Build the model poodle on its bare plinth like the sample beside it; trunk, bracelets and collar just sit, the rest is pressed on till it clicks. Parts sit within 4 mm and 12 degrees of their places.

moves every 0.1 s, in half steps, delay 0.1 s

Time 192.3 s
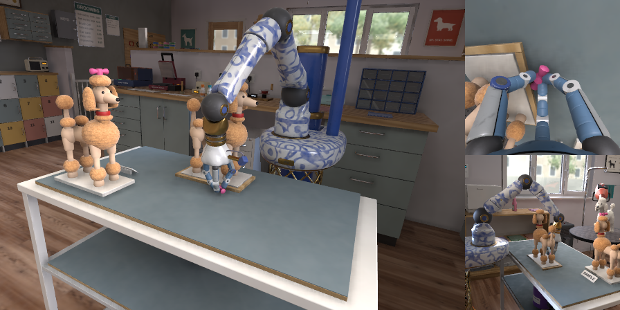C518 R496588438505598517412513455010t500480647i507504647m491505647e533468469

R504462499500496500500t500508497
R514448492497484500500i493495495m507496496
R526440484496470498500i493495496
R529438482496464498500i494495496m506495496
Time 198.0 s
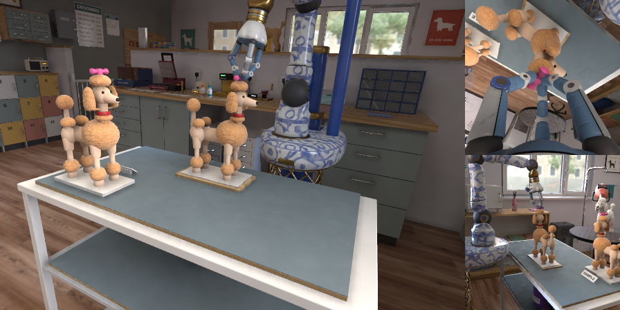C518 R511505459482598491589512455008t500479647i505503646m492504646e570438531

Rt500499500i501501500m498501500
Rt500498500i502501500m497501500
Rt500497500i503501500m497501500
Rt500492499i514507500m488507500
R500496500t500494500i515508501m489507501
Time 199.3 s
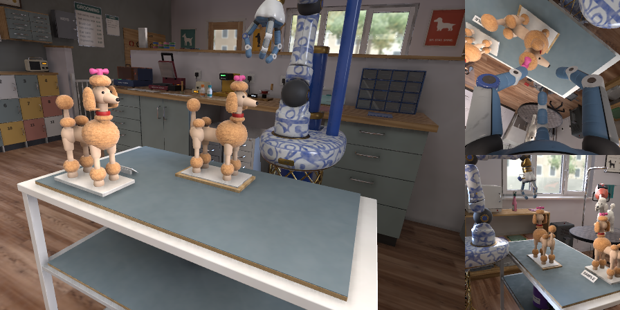C518 R528490464481598490589513455054t500464647i530517647m470517647e577440544

R576514522
R552522515
R526518506
hold
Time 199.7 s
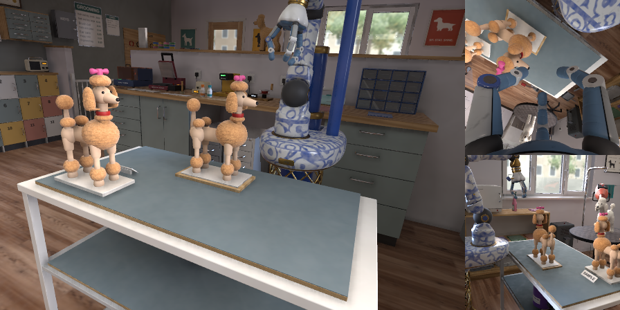C518 R543493468481598490589513455054t500465647i530517647m470517647e580443551

hold
hold
hold
hold
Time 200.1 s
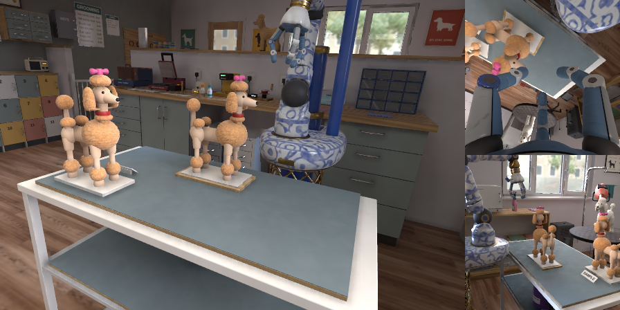C518 R543493468482598491589512455054t500465647i530517647m470517647e580442551

hold
hold
hold
hold
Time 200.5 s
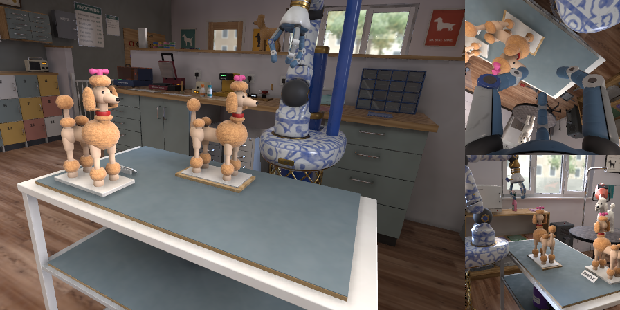C518 R543493468482598491589512455054t500465647i530517647m470517647e580442551

hold
hold
hold
hold
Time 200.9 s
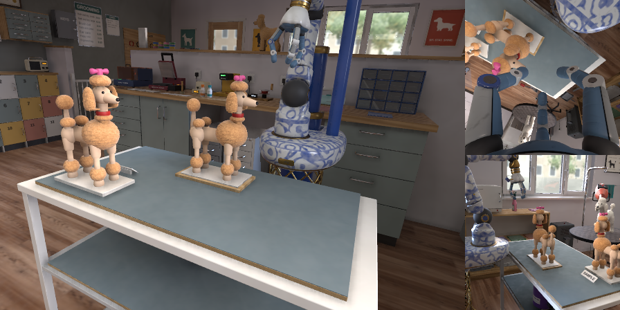C518 R543493468482598491589512456054t500465647i530517647m470517647e580442551

done
